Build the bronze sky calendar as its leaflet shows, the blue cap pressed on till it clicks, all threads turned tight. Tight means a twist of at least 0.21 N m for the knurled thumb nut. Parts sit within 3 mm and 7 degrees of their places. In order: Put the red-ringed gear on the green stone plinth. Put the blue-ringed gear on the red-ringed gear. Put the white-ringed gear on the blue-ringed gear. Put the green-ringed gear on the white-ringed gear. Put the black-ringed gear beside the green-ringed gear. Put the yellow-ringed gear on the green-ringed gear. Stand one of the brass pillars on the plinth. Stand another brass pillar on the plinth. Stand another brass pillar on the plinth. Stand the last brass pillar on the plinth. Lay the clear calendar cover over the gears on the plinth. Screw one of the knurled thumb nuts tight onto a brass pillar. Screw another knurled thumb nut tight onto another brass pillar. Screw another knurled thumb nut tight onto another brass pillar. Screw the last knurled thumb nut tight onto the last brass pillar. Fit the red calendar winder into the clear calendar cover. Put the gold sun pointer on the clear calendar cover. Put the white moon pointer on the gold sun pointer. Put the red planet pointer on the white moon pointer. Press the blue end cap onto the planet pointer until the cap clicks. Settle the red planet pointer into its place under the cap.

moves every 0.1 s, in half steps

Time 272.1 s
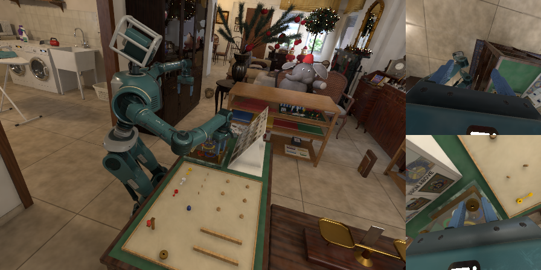C528 R535657491499600499442499418036e487612435 L477621629500600500595500468086e417590670

R500500500498390499500
R501500498500390500500
R500500500500388500500
R502500501501388498500
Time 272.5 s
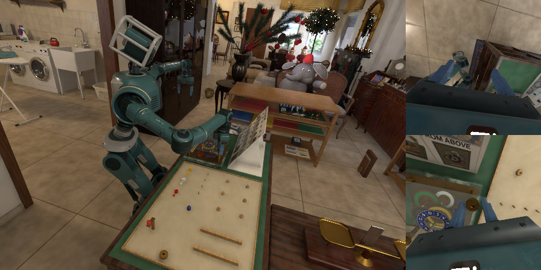C528 R535657490500600499523499403036e487610434 L477621629500600500595500468086e417590670

R502500501501390498500
R500500500500390500500
R500500500500390500500
R500500500500390500500
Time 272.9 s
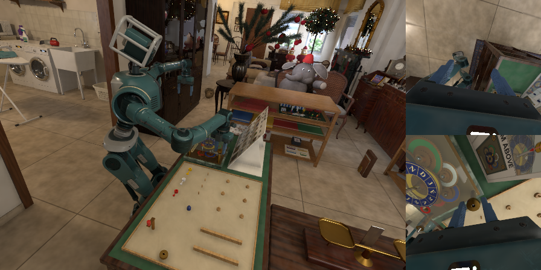C528 R535657491500600500588500453036e487608434 L477621629500600500595500468086e417590670

R499500502500390500500
R500500500501390498500
R500500500501388498500
R500500500500390500500
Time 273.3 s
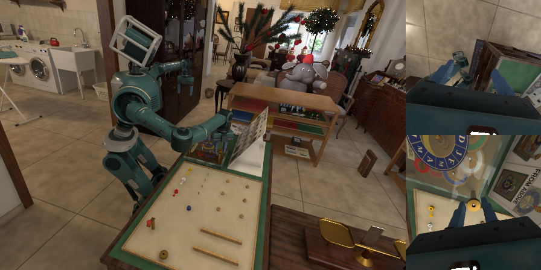C528 R535657491500600501594500534036e486607433 L477621629500600500595500468086e417590670

R500500500500390500500
R500500500500388500500
R500500500500388500500
R500500500501390498500
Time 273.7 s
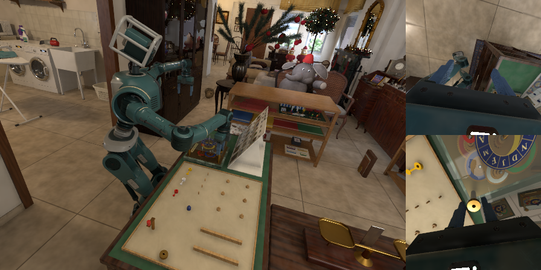C528 R535657491499600501536500593036e487606433 L477621629500600500595500468086e417590670

R500500500499390497500
R498500499498390499500
R500500500500422500500
R500500500500468500500
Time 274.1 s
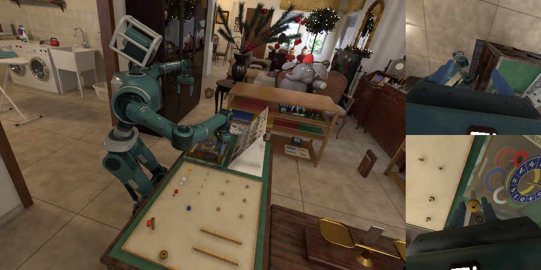C528 R535657491499600501464499593036e487605433 L477621629500600500595500468086e417590670

hold
hold
R500500500500502500464
hold
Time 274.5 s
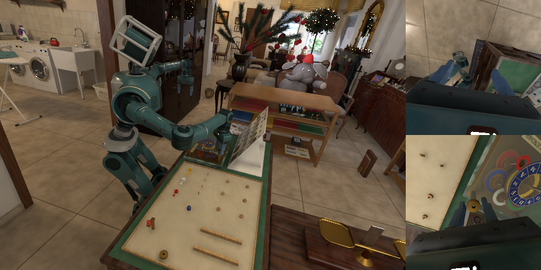C528 R535657491499600500461499592036e487605433 L477621629500600500595500468086e417590670

hold
hold
hold
R500500500500534500500
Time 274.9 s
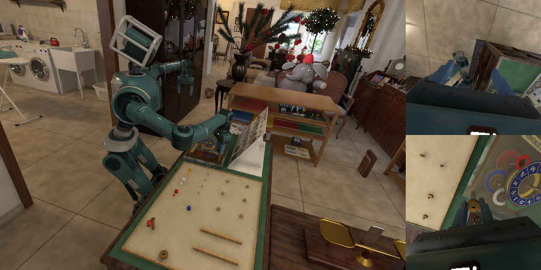C528 R535657491499600500461499592027e487605433 L477621629500600500595500468086e417590670

R500500500499580502500
R500500500499604502500
R500500500499610502500e500498500
R501500498499612502500
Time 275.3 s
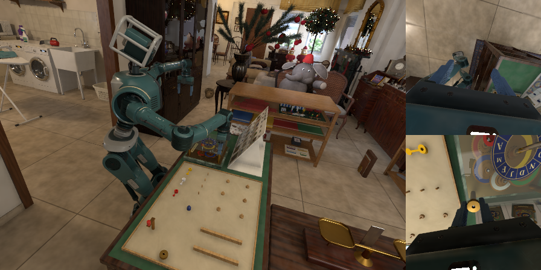C528 R535657491499600500531500595027e487605433 L477621629500600500595500468086e417590670

R501500498499612502500
R499500497499612502500
R499498497499612502500
R499498497499612502500
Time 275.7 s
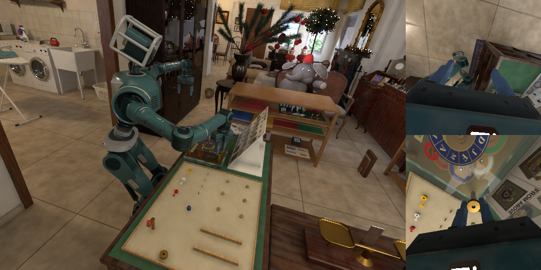C528 R535657491499600501591500540027e487606434 L477622629500600500595500468086e417590670

R499498497499612502500
R498498496500610504500
R498498496500612504500
R498498496498612503500
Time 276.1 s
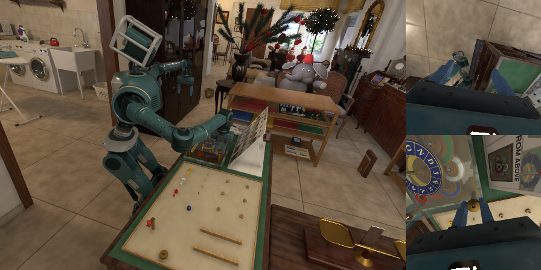C528 R536657491499600501591501458027e487608434 L477622629500600500595500468086e417590670

R498498496498612503500
R495498497500610504500
R495498497501612503500
R495498497501610503500
